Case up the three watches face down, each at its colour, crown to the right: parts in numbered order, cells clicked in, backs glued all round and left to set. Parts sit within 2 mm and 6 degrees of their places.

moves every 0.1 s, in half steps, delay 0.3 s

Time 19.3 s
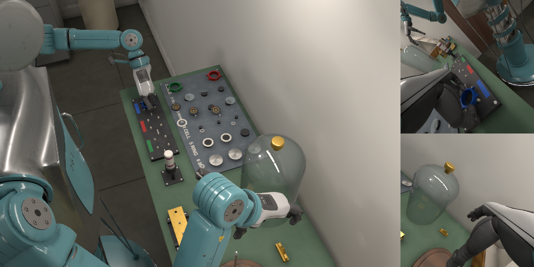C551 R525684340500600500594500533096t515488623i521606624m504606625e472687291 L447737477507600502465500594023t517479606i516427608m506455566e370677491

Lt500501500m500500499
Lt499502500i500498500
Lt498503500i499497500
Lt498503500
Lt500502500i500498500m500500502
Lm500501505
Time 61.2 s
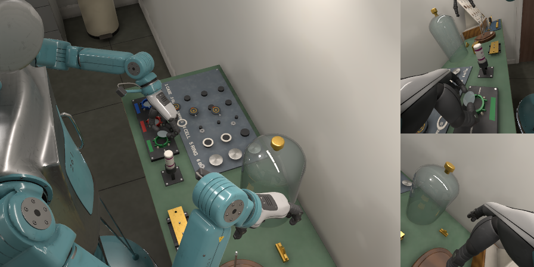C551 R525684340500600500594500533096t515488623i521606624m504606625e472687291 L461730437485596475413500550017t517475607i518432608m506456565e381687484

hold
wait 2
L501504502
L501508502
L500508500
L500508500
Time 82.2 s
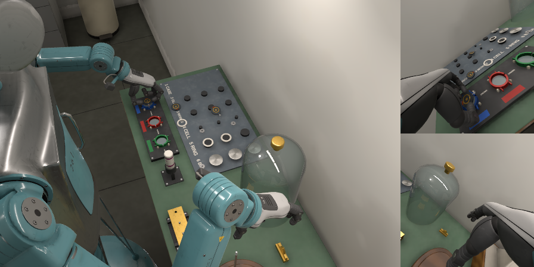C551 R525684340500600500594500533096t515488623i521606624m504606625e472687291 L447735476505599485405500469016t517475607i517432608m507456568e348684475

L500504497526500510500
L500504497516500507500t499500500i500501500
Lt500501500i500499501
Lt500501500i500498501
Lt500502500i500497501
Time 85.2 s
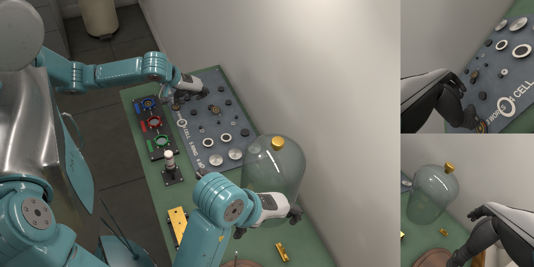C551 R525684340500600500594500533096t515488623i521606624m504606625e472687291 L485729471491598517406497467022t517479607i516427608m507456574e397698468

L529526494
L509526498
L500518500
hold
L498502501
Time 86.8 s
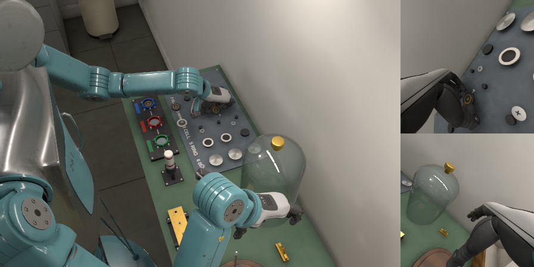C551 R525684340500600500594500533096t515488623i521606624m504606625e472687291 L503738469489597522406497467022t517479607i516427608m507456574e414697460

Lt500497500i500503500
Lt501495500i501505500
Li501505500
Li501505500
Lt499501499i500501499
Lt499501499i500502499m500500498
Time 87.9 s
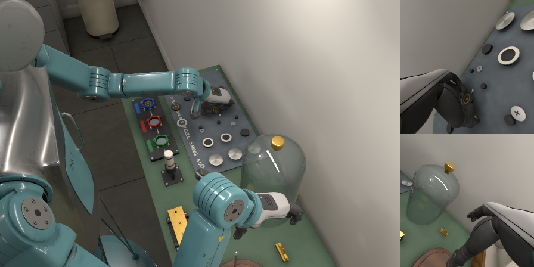C551 R525684340500600500594500533096t515488623i521606624m504606625e472687291 L503739469489597522406497467017t517476606i517433608m507456572e413697460

hold
L500494500
L500486500
L500470500
L493458498500502500500
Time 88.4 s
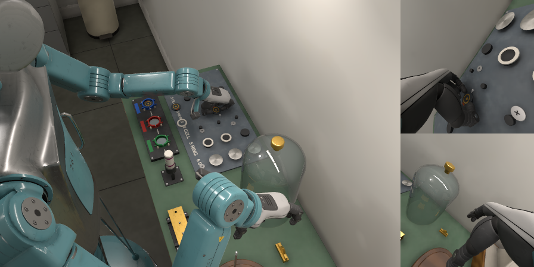C551 R525684340500600500594500533096t515488623i521606624m504606625e472687291 L503738469489597522406497467016t517475606i517432608m507456569e413697460

L461460491493506498500
L426472483486510496500e429512533
L405486480483514496500e404512538
L400494477481516495500
L399500475478518495500
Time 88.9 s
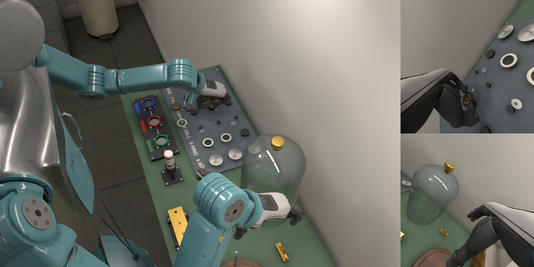C551 R525684340500600500594500533096t515488623i521606624m504606625e472687291 L498730467491598519405497470016t517475606i517432608m507456569e411697463

L400502477476518496500
L398502478476518496500
L401502478478516495500
L411504480481514495500
L428508482485512497500
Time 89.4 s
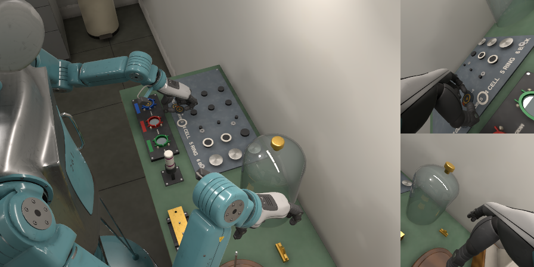C551 R525684340500600500594500533096t515488623i521606624m504606625e472687291 L471729461498600502401498486016t517475606i517432608m507456568e383697471

L457516489492508499500
L483522496
L497518500498500501500
hold
hold
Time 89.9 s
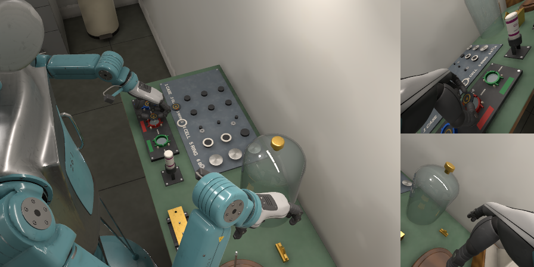C551 R525684340500600500594500533096t515488623i521606624m504606625e472687291 L453731456501599489400500497016t517475606i517432608m507456568e358689475

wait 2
L501504502497500500500
L501510502497502500500
L500512503500502500500
L501508502503500500500
L500506500510500500500
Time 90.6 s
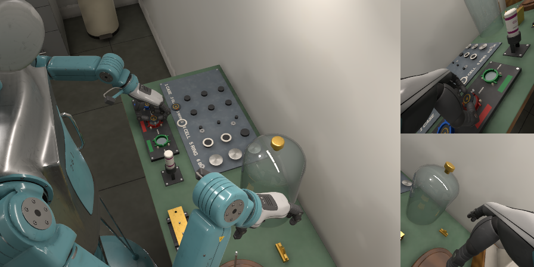C551 R525684340500600500594500533096t515488623i521606624m504606625e472687291 L453733456501599487400500496016t517475606i517432608m507456568e358689475

L500504497518500500500
L499504496527500501500
L500502497527500501500
L500502497517500502500i500501500
Lt500501500i500499500
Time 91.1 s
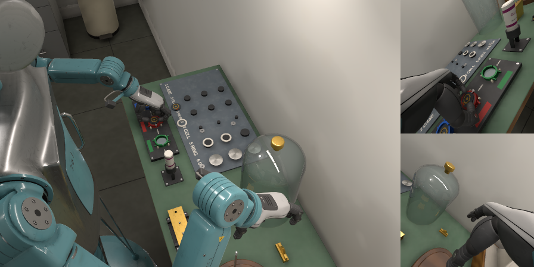C551 R525684340500600500594500533096t515488623i521606624m504606625e472687291 L453735456500600494400500497016t517475607i517432608m507456568e358691473

Lt500502500i500498500
Lt500503500i500497500
Lt499503500i499497501
Li499496501
Li499496501
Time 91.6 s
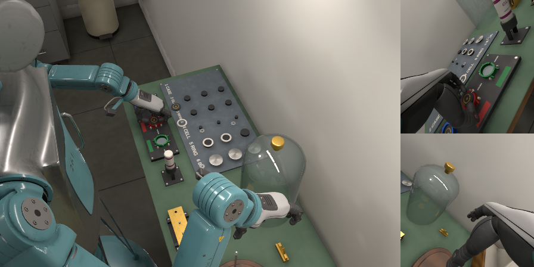C551 R525684340500600500594500533096t515488623i521606624m504606625e472687291 L453735456500600507400500497017t517476607i517432607m507456568e359693471

Li499496501
Li500499500
hold
Lt501500500i500501500
hold
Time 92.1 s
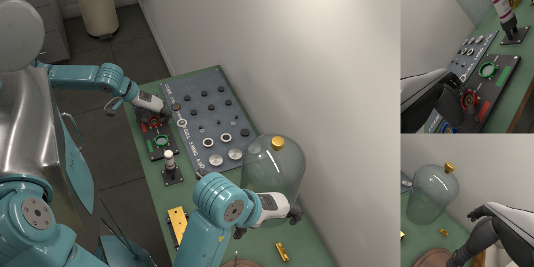C551 R525684340500600500594500533096t515488623i521606624m504606625e472687291 L453735456500600507400500497023t516479606i516427608m507456568e359693471

L500498500
L500486500
L501472502500498500500m500500501
L508466509500488500500m500500503
L515470518499474498500t499500500m500500504
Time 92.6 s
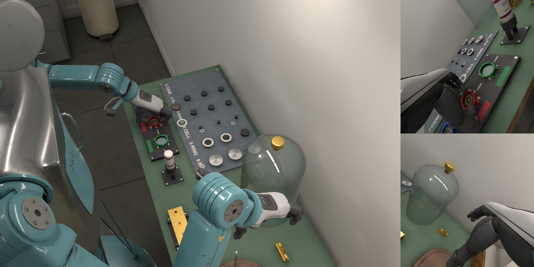C551 R525684340500600500594500533096t515488623i521606624m504606625e472687291 L453735456499600507400500497022t517479606i517428608m507456568e359693471

L522482523497458497500m500500504
L523494525499448498500
L525498526499444498500
L525500526499442498500m500500501
L525502526497442497500
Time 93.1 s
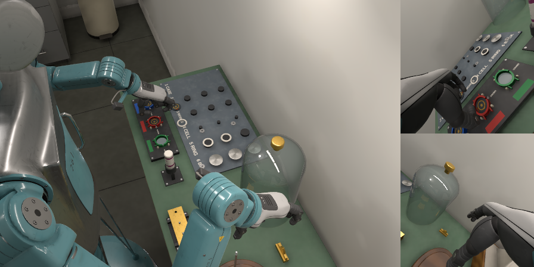C551 R525684340500600500594500533096t515488623i521606624m504606625e472687291 L457728460499600505403501474022t517479606i517428608m507456573e363696468

L525500526497444497500
L526500528499444498500
L526500528499444498500
L525500526499444498500
L523504525499446498500e561504473
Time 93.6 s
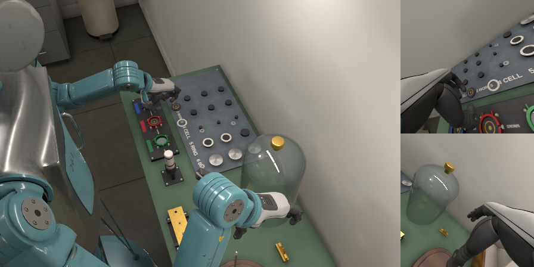C551 R525684340500600500594500533096t515488623i521606624m504606625e472687291 L463728467499600502430501428022t516479606i517428608m507456574e377706455

L521518522499458498500e542498494
L515530518499474498500e522494511
L507534512500488500500e503496510
L503530503e494500502
L500518500
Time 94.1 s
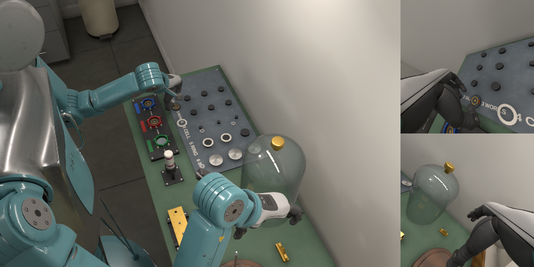C551 R525684340500600500594500533096t515488623i521606624m504606625e472687291 L470731474500600500470500405022t516479606i517428608m507456574e392708447

L500506500
L500502500
hold
hold
hold
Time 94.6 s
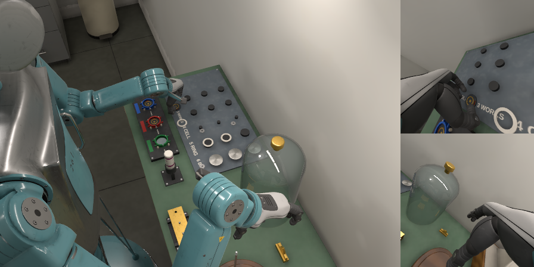C551 R525684340500600500594500533096t515488623i521606624m504606625e472687291 L470736475500600500472500404022t516479606i517428608m507456574e393707448

L500506500
L500514500
L498518501
L500516500
L500508500
L500504500
Lt500497500i500503500
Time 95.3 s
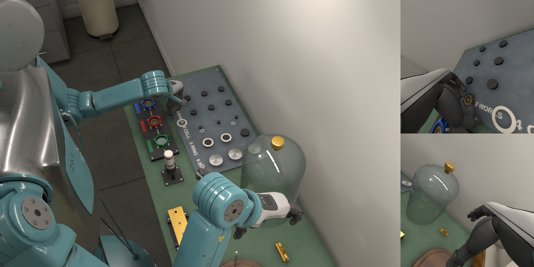C551 R525684340500600500594500533096t515488623i521606624m504606625e472687291 L470739475500600500472500404022t516479606i517428608m507456574e392707448

Lt501495500i501505500
Li501505500
Li501505500
Lt500502500i500501500
Lt500500499i500502499m500500498
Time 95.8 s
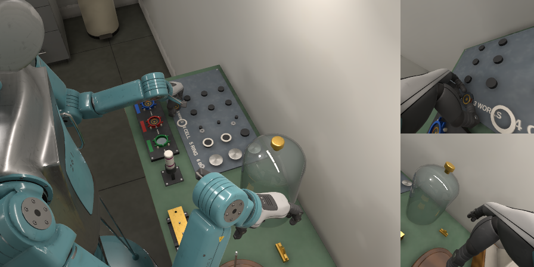C551 R525684340500600500594500533096t515488623i521606624m504606625e472687291 L470740475500600500472500404017t517476606i517431608m507456574e392707448

Li500501499m500500497
Lt500498499i500502499m500500497
Li500502500m500500497
Lm500500497
hold
L500500500
L500494500
L500484500
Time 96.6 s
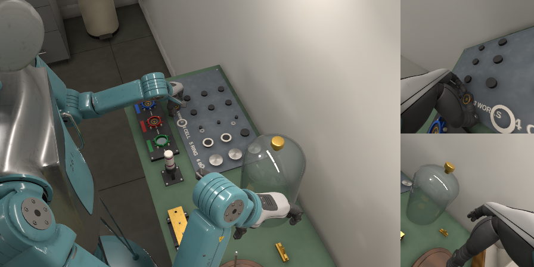C551 R525684340500600500594500533096t515488623i521606624m504606625e472687291 L470740475500600500472500404017t517476606i517432607m507456570e391707448

L500468500
L499454498
L499458493500510500500
L497470487500522500500
L493482482500538500500
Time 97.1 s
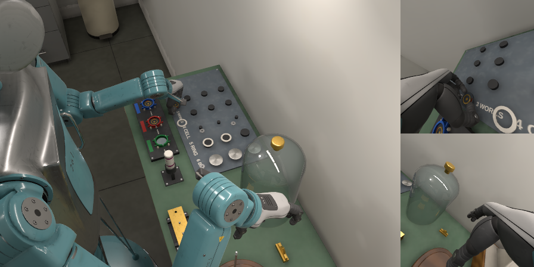C551 R525684340500600500594500533096t515488623i521606624m504606625e472687291 L470736475500600500472500404017t517476606i517432608m507456569e392707448

L493490480500550500500e457492536
L493498480500554500500
L493500480500556500500
L494500477499556498500
L494500477497556500500
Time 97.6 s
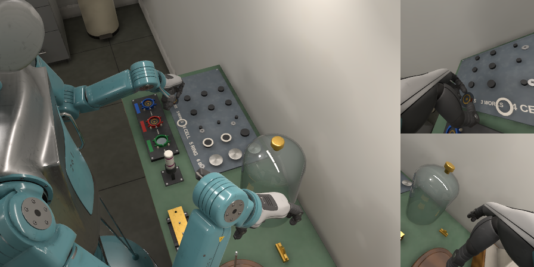C551 R525684340500600500594500533096t515488623i521606624m504606625e472687291 L469729471500600500448500414017t517476606i517432608m507456569e387706453

L493500480498556501500
L493500480500556500500
L493500480499556498500
L492500478499554498500
L493500480500554500500
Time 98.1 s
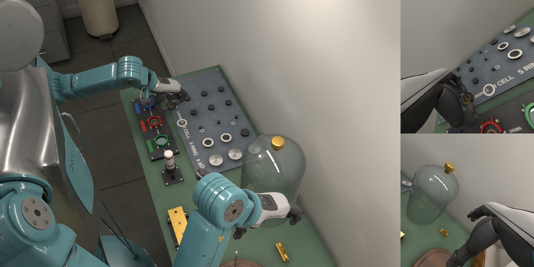C551 R525684340500600500594500533096t515488623i521606624m504606625e472687291 L467729465500600500412500452017t517476606i517432608m507456569e377701464

L495500478498556501500
L495500478498556501500
L492500478498556501500
L493500480498556501500
L495500478497556503500
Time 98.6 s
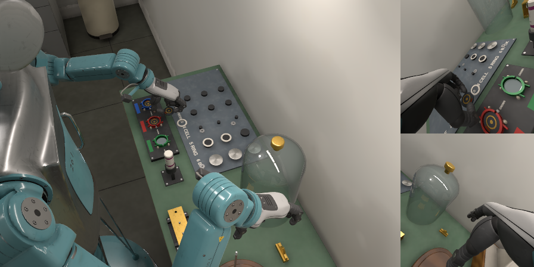C551 R525684340500600500594500533096t515488623i521606624m504606625e472687291 L466729459500600500400500502017t517476606i517432608m507456569e372693476

L495500478497556505500
L495500478497556505500
L495500478497556505500
L495500478497554505500
L495500478495554507500
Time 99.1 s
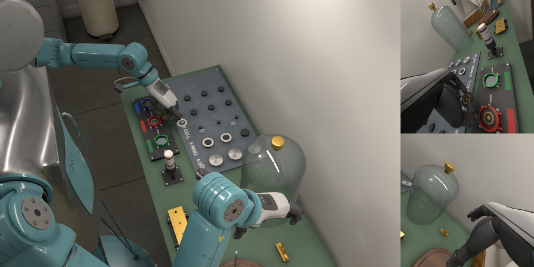C551 R525684340500600500594500533096t515488623i521606624m504606625e472687291 L464729453498600499415498552017t517476606i517432608m507456569e377685485

L495500478497556505500
L494500477498556507500
L495500475498556507500
L495500478497556505500
L495500478497556505500
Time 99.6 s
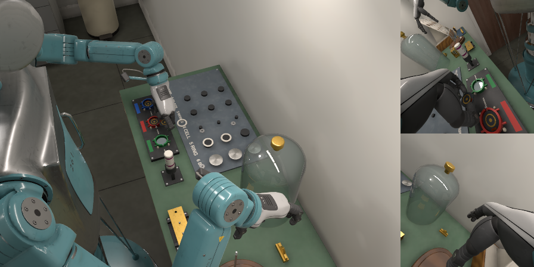C551 R525684340500600500594500533096t515488623i521606624m504606625e472687291 L462729447492600499452497588017t517476606i517432608m507456569e388684486

L495500478497556505500
L495500478497554505500
L494502477499550506500
L495508478499544506500
L497518484500526503500
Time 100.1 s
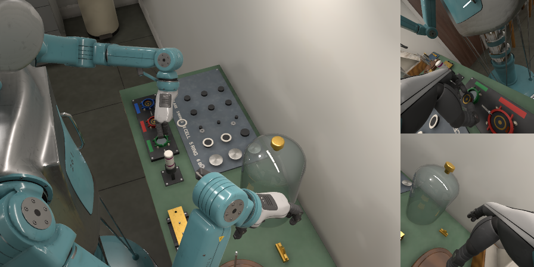C551 R525684340500600500594500533096t515488623i521606624m504606625e472687291 L460729441487599502503498600017t517476606i517432608m507456569e403684483

L499522493
L499516498500500500500
hold
hold
hold
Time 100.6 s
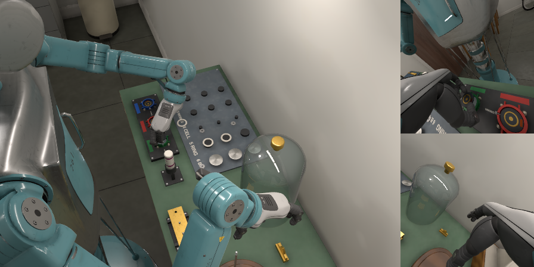C551 R525684340500600500594500533096t515488623i521606624m504606625e472687291 L459732437485599506533500594017t517476606i517432608m507456569e412685478

hold
L500504500502500506500
L502510499503500510500
L504510499502500509500
L503508500501500502500
L500506500498500491500
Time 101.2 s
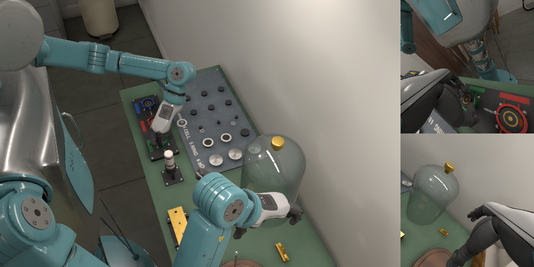C551 R525684340500600500594500533096t515488623i521606624m504606625e472687291 L459733437483598506533500594017t517476606i517432608m507456569e412686477

L497504500493500482500
L497502503492500475500
L497502503492500475500t499499500
L498500501494500484500t499500500i500501500
L498502501t500501500i500499500
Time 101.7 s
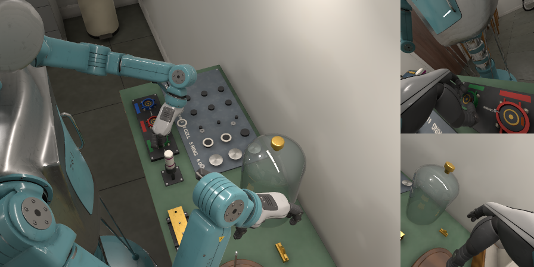C551 R525684340500600500594500533096t515488623i521606624m504606625e472687291 L460735437486599505533500594017t517476606i517432608m507456569e411686477

Lt500502500i500498500
Lt500503500i500497500
Lt500503500i499497501
Lt500501500i499497501
Li499497501
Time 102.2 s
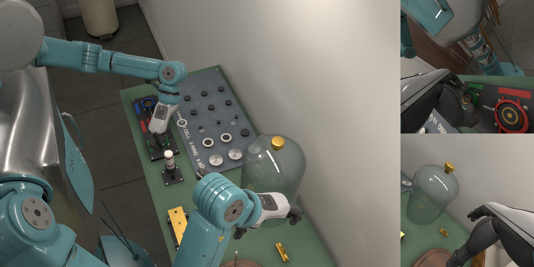C551 R525684340500600500594500533096t515488623i521606624m504606625e472687291 L460735437498600501533500594018t517476606i517432607m507456569e406686480

hold
Li499497501
hold
hold
hold
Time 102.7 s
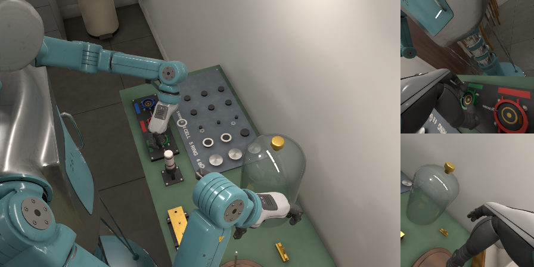C551 R525684340500600500594500533096t515488623i521606624m504606625e472687291 L459735437498600501533500594021t517479606i517429607m507456569e406686480

hold
L500488500
L503474500500498500500t500497500m500500506
L514468504500492500500t500495500i500501499
L522472508500482500500
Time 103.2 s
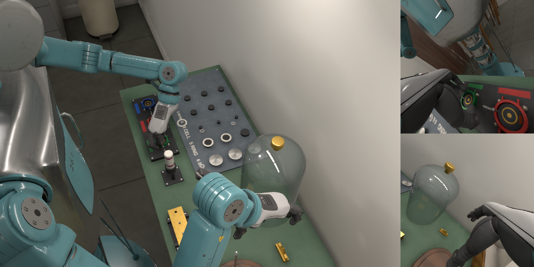C551 R525684340500600500594500533096t515488623i521606624m504606625e472687291 L459735437498600501533500594022t517479606i516427608m507456569e406686480

L526482510500466500500
L527490511500452500500
L527496511500446500500
L527500511500444497500t500502500i500502500
L529500510500444497500t500495497i501509497m500500498
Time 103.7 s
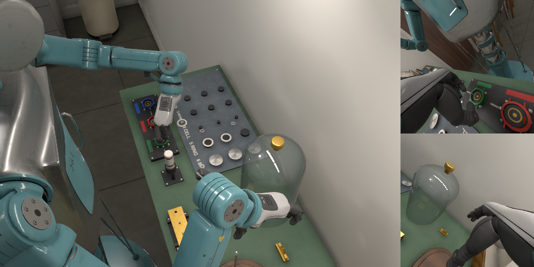C551 R525684340500600500594500533096t515488623i521606624m504606625e472687291 L464729439498600501515500599017t517474606i517428607m507456574e406685481

L529500510502446499500t501499500i501504500m499500500
L527500511500446500500t501498501i501504501
L526500510499446498500t501501501i500500501m500500501
L526500510500444500500t500493498i501508497m500500498
L529500510502444499500t500501500i500502500m501500500
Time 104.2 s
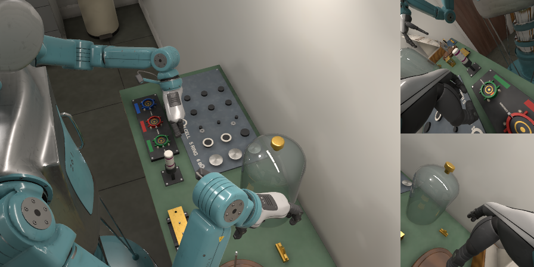C551 R525684340500600500594500533096t515488623i521606624m504606625e472687291 L472728441498600500464499593012t517472605i518433607m506456574e399686482

L529500510502446499500t500498499i500503499e489520483
L528500508502446499500t501492497i501508497m500500498
L526500510500444500500t500501501i500498501m500500501
L526500510499444498500i499496502
L527500511502446499500
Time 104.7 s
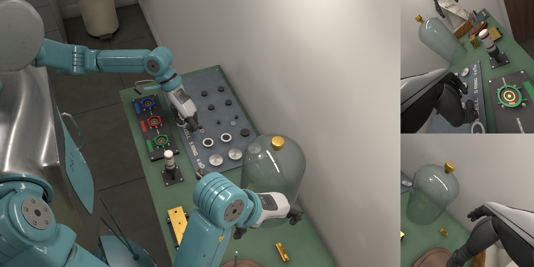C551 R525684340500600500594500533096t515488623i521606624m504606625e472687291 L479728444499600500423499563007t518469605i518437606m507456574e395689480

L529500510502446499500
L528502508502444499500
L525508508502448499500
L522520508500464500500
L518532506500480500500
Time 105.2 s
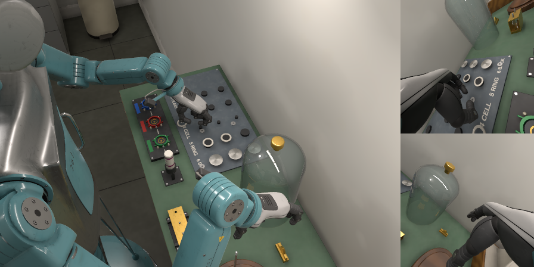C551 R525684340500600500594500533096t515488623i521606624m504606625e472687291 L487728447500600499401500517010t518471607i518435607m507456574e396695473

L511534504
L503530500502498499500
L500518500
hold
hold
